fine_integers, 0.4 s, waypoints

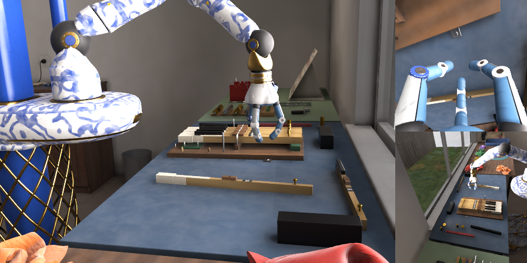R 597 37 860, 2 1 -100, 66 -75 0, 34, tips 0 -25 146, 21 13 146, -21 12 147. Base. Camera 684 -1070 1137, -23 94 -23, 97 23 -5
59741,3685,85995,-29341,-11101,-393,3366,0,-2484,14630,2140,1274,14621,-2140,1242,14675,0,0,0

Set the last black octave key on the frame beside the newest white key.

63198,-7151,85941,-25362,-18657,-151,3334,0,-2532,14580,2162,1273,14610,-2133,1227,14679,0,-1,-3
